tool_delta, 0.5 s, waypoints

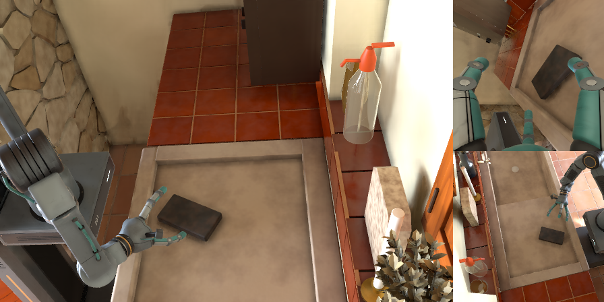R -291 1037 743, 46 37 81, -19 93 -32, 141, tips 0 -79 147, 68 39 147, -68 39 147. Camera 2044, -8 73 68, 99 11 0

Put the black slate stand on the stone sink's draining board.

done
